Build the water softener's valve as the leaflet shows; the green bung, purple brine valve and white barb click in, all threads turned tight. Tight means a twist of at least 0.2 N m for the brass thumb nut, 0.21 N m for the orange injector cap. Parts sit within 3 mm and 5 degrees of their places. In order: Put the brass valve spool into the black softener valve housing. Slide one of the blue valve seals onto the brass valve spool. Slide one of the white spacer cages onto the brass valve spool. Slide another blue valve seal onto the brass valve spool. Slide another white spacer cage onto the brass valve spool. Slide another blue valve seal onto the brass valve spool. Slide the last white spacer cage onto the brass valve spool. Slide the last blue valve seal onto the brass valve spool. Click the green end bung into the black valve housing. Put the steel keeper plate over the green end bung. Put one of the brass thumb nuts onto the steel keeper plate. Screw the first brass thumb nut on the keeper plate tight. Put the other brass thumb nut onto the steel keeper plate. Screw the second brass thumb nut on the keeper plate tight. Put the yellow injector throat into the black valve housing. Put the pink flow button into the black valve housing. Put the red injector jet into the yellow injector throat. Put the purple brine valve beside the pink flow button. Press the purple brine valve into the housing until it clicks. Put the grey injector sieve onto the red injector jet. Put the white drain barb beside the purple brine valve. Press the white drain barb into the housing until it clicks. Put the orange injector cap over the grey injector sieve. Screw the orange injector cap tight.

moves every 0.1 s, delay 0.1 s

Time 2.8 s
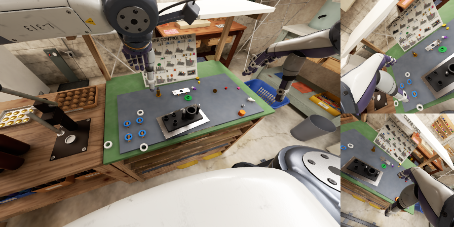C552 R565550315500600500469500595096t515488623i521606624m504606625r487607622l472604602e638538254 L484555330500600500531500405096t515512623i521394624m504394625r487393622l472396602e410512285 E482553

hold
B500497502
B500488507
B500475514
B500462520
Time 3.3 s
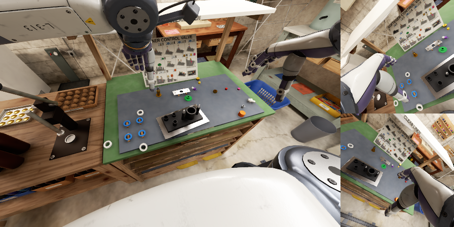C552 R566550315500600500469500595096t515488623i521606624m504606625r487607622l472604602e638538253 L484555330500600500531500405096t515512623i521394624m504394625r487393622l472396602e411512286 E482553

B499451526
B498443531
B496438535
B494434536
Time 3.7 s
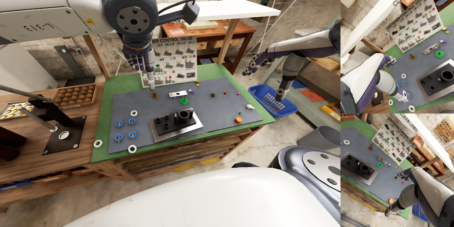C552 R565550315500600500469500595096t515488623i521606624m504606625r487607622l472604602e638538254 L484555330500600500530500405096t515512623i521394624m504394625r487393622l472396602e410512285 E482553

B493434537
B492437535
B491442532
B490448529
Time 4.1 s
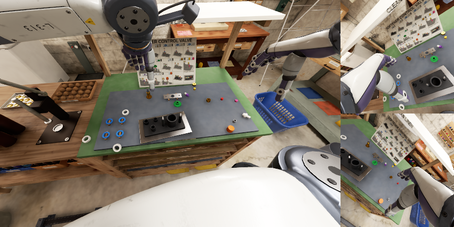C552 R565551315500600500469500595096t515488623i521606624m504606625r487607622l472604602e634538252 L483555330500600500530500405096t515512623i521394624m504394625r487393622l472396602e407512286 E482553

B491458524
B493469518
B495481511
hold
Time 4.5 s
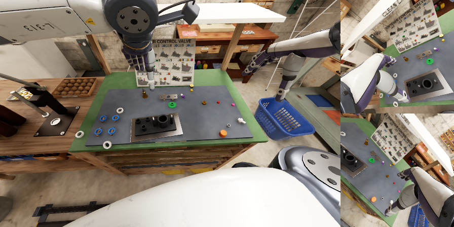C552 R565551315500600500469500595096t515488623i521606624m504606625r487607622l472604602e636538254 L483555330499600500531500405096t515512623i521394624m504394625r487393622l472396602e409512286 E482553

hold
B500500500
Lm500502500
Li498500500m500519499r500511501l500502501
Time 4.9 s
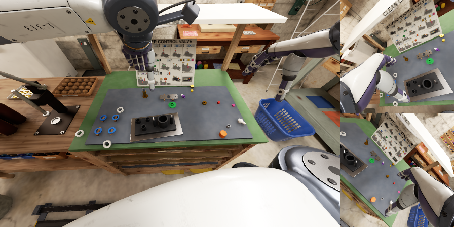C552 R566550315500600500469500595096t515488623i521606624m504606625r487607622l472604602e639538254 L484555330500600500531500405096t515512623i521394624m504394625r487393622l472396602e411512285 E482553

Li496500500m500544485r500542494l502524507
Li495500500m502555462r502563467l506554496
Lm502541456r503551448l507561468
Li498500500m502518469l505539455
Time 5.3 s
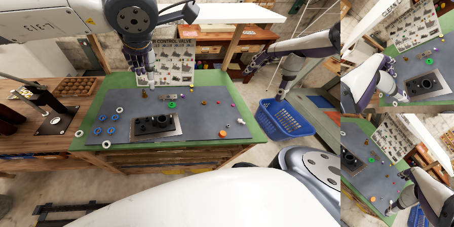C552 R565550315500600500469500595096t515488623i521606624m504606625r487607622l472604602e638538254 L484555330500600500531500405076t515512623i517395624m505447599r488449603l476437606e410512285 E482553

Ll501511465
Lm500501494l500499484
Lm500500495r500499495l500499494
L500500500l501500497
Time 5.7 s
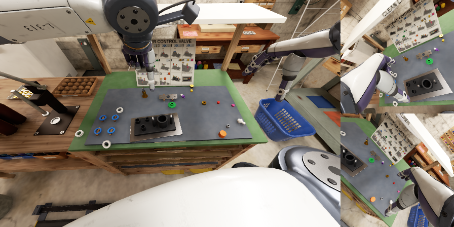C552 R565550315500600500469500595096t515488623i521606624m504606625r487607622l472604602e638538254 L484555330500600500531500405072t515512623i516395624m506457577r490460570l478461562e410512285 E482553

L502502499499500498500
L506504498498499494500r500500499e499502500
L511507496496498490500e497503500
L516508494494497486500e496505501
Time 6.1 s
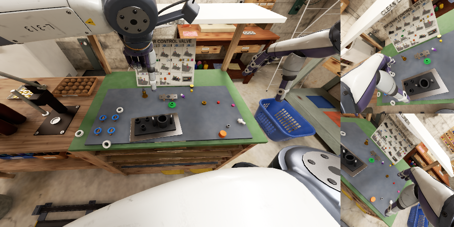C552 R565550315500600500469500595096t515488623i521606624m504606625r487607622l472604602e638538254 L485556330505600498531497405072t515512623i515394624m506456574r490460566l479461560e410513286 E482553

L520509492492496482500e495507502
L525509489490495478500e494508501
L529508487487493474500e492510501
L532505485484491470500e492512501
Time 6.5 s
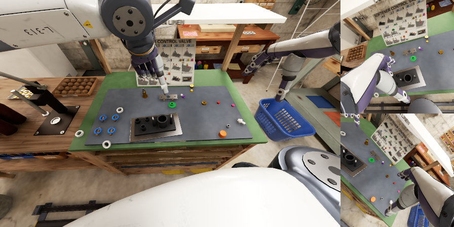C552 R565550315500600500469500595096t515488623i521606624m504606625r487607622l472604602e638538254 L495560325530595488533478408072t515512623i515394624m506456574r490460566l479461560e409515286 E482553

L535500484480488467500e490513501
L537494483477485464500e490515501
L537486484473482462500e489517501
L535479487469480461500e489518501
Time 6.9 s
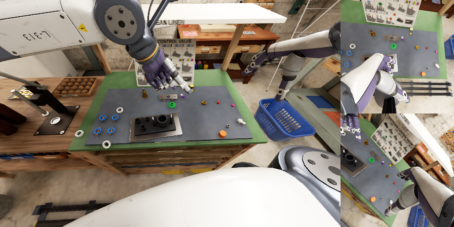C552 R565550315500600500469500595096t515488623i521606624m504606625r487607622l472604602e638538254 L511558319571566475529440426072t515512623i515394624m506456574r490460566l479461560e405520286 E482553

L532471492465478459500e488519500
L527464499460475458500e489520500
L519459508455474458500e487522499
L510456518451473458500e486522498
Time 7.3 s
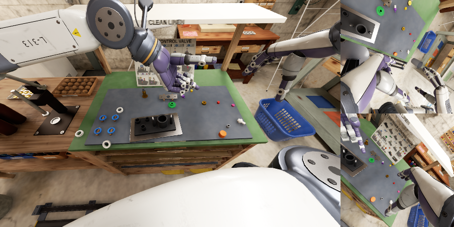C552 R565550315500600500469500595096t515488623i521606624m504606625r487607622l472604602e638538254 L524544316599506485501404472072t515512623i515394624m506456574r490460566l479461560e401526287 E482553

L499457528447473457500e488523498
L489461537444473457500
L479469545442473457500
L472480550441474458500
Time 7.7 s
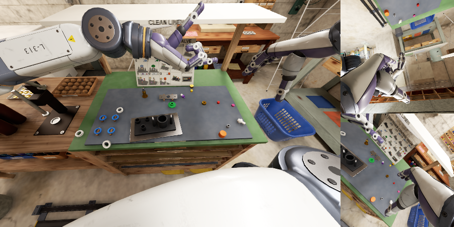C552 R565550315500600500469500595096t515488623i521606624m504606625r487607622l472604602e638538254 L523526330583458536447421530072t515512623i515394624m506456574r490460566l479461560e397534286 E482553

L466492552440475458500
L462506551440476459500
L459520547441475460500
L457534541444475463500
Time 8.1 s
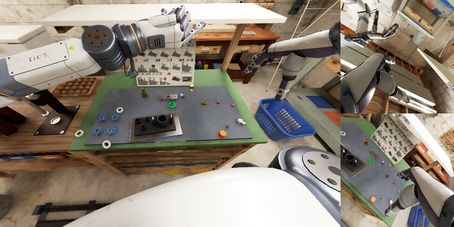C552 R565550315500600500469500595096t515488623i521606624m504606625r487607622l472604602e638538254 L508524352540477589409497540072t515512623i515394624m506456574r490460566l479461560e393541284 E482553

L457545534446474465500
L457554526447473466500e494512496
L459559516450472469500e494511496
L460563507453472472500e495510496
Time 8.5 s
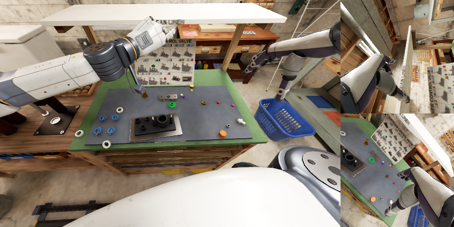C552 R565550315500600500469500595096t515488623i521606624m504606625r487607622l472604602e638538254 L490544365509536593416553487072t515512623i515394624m506456574r490460566l479461560e390546283 E482553

L463563497457472476500e494507495
L465562489459471479500e495507496
L469557483463472483500e497505497
L472551478467474486500e498504497
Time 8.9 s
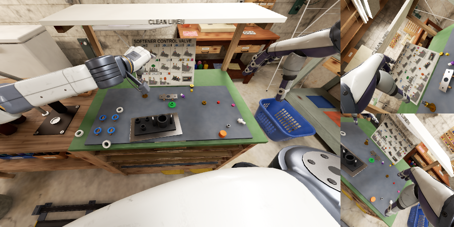C552 R565550315500600500469500595096t515488623i521606624m504606625r487607622l472604602e638539254 L475571362499581559452551429072t515512623i515394624m506456574r490460566l479461560e388550281 E482553

L475547475470476490500e497504498
L478540473473478492500e498504498
L482533474477480495500e500503500
L485526476481483497500e500502500
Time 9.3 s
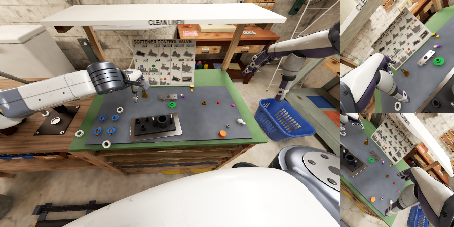C552 R565551315500600500469500595096t515488623i521606624m504606625r487607622l472604602e638538254 L465589351499597522485522404072t515512623i515394624m506456574r490460566l479461560e387552279 E482553

L488521479485487498500e499501499
L491515483488490499500e499501499
L494510489492493499500
L497505494495496500500
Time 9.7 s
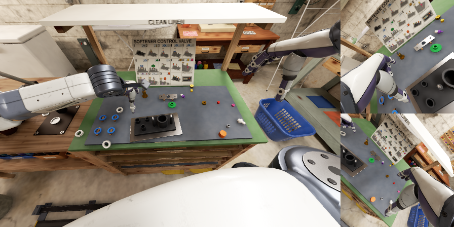C552 R565550315500600500469500595096t515488623i521606624m504606625r487607622l472604602e638539254 L461597342500600503502503400072t515512623i515394624m506456574r490460566l479461560e386553279 E482553

hold
hold
Lt500499500i500501500
L500501503t500488501i500511501
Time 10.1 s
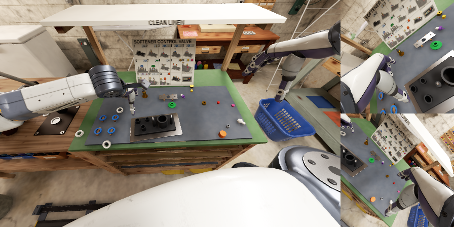C552 R565551315500600500469500595096t515488623i521606624m504606625r487607622l472604602e638538254 L460598341500600500505500400072t515512623i515395624m506456574r490460566l479461560e386553279 E482553

L499501507t500488501i500512501
L499503512t500487499i500515495
L499503517t500489493i500514487
L499504521t500487486i500514483
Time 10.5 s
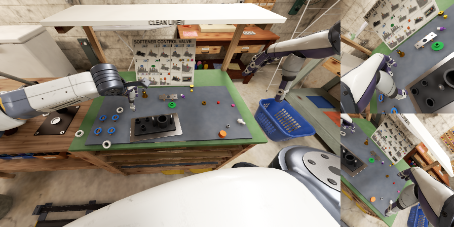C552 R565551315500600500469500595096t515488623i521606624m504606625r487607622l472604602e638538254 L460599343500600500505500400052t515500624i516409624m506456574r490460566l479461560e387554280 E482553

L499505525t501489484i501511488
L499506528t501488489i501510495
L499507532t501488494i501510499
L498508534t501490498i501505500e513501511
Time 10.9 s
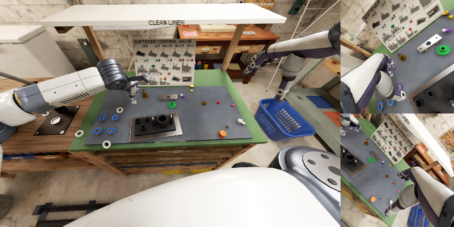C552 R565551315500600500469500595096t515488623i521606624m504606625r487607622l472604602e638538254 L460601354500600500504500400025t516482607i517427608m506456574r490460566l479461560e390555283 E482553

L498509534t500497499i500503500
L498510534
L499511533
L498512533t500498500i500501500
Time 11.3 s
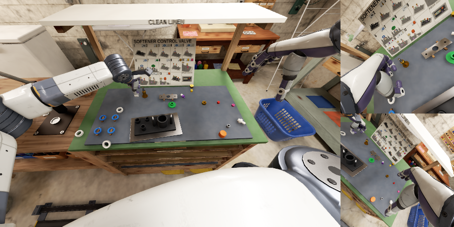C552 R565550315500600500469500595096t515488623i521606624m504606625r487607622l472604602e638538254 L459604368500600499504499400017t516476606i517432608m506456574r490460566l479461560e396556287 E482553

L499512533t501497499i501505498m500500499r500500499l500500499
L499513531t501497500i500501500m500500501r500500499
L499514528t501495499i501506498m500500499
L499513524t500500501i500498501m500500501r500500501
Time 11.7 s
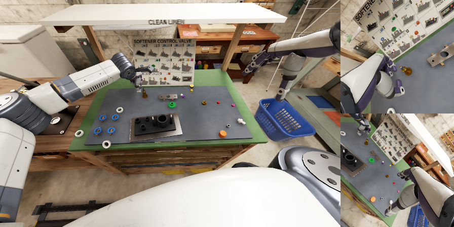C552 R565550315500600500469500595096t515488623i521606624m504606625r487607622l472604602e638538254 L458609380500600499504499400013t517474606i517434607m506457574r490460566l479461559e404559292 E482553

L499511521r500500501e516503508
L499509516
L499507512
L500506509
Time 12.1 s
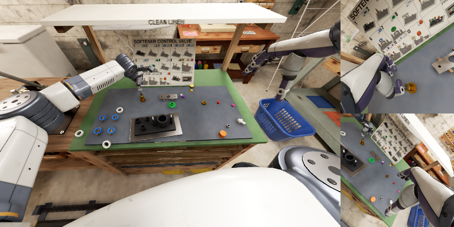C552 R565550315500600500469500595096t515488623i521606624m504606625r487607622l472604602e638538254 L458613388500600500504500400014t517473606i518433608m506457574r490460566l479461559e410561295 E482553

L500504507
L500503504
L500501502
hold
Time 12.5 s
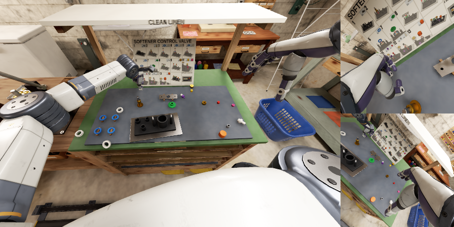C552 R565550315500600500469500595096t515488623i521606624m504606625r487607622l472604602e638538254 L458615391500600500505500400014t517474606i518433608m506457574r490460566l479461559e413562296 E482553

hold
hold
L498498492
L496496483
L492496470
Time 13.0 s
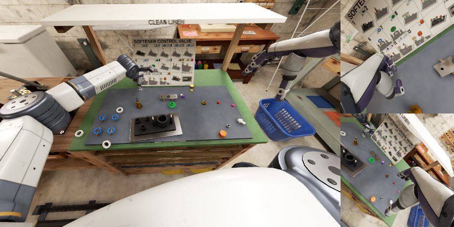C552 R565550315500600500469500595096t515488623i521606624m504606625r487607622l472604602e638538254 L458615390500600500504500400014t517474606i518433608m506457574r490460566l479461559e412562296 E482553

L490497461
L490500458e465496479
L491502461e470498480
L493504471e479499485
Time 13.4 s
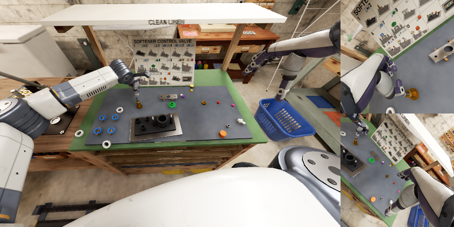C552 R565550315500600500469500595096t515488623i521606624m504606625r487607622l472604602e638538254 L455614377500600501505501400014t517474606i518433608m506457574r490460566l479461559e400561289 E482553

L495504480
L498503490
hold
hold
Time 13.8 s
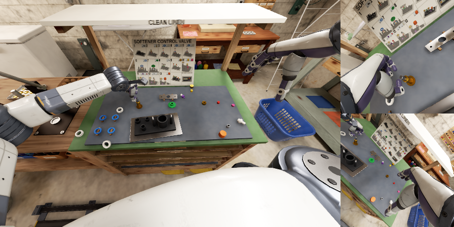C552 R565550315500600500469500595096t515488623i521606624m504606625r487607622l472604602e638538254 L452615368500600501505501400014t517474606i518433608m506457574r490460566l479461559e393562284 E482553

hold
L500506500
L500514500
L500519500
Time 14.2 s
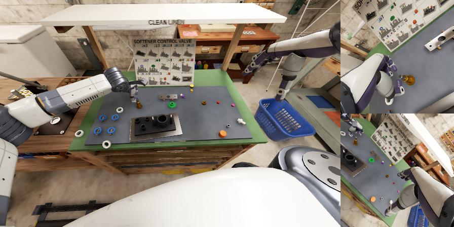C552 R565550315500600500469500595096t515488623i521606624m504606625r487607622l472604602e638538254 L452617367500600500505500400014t517474606i518433608m506457574r490460566l479461559e393562285 E482553

L500517501
L500511500
hold
hold
